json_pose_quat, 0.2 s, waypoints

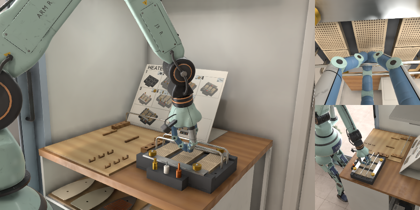R 472 -154 75, 27 -1 -96, 51 85 14, 0, tips 0 -7 147, 6 3 147, -6 3 147. Base. Camera -246 -577 405, 77 59 -24, 61 -79 2
{"arm": {"position": [0.472, -0.154, 0.075], "rotation": [0.133, 0.274, 0.952, 0.034], "gripper": 0.000, "thumb": [0.000, -0.007, 0.147], "index": [0.006, 0.003, 0.147], "middle": [-0.006, 0.003, 0.147]}, "base": [0.000, 0.000, 0.000]}

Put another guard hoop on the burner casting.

{"arm": {"position": [0.472, -0.155, 0.072], "thumb": [0.000, -0.006, 0.145], "index": [0.002, 0.001, 0.144], "middle": [-0.003, 0.001, 0.144]}}
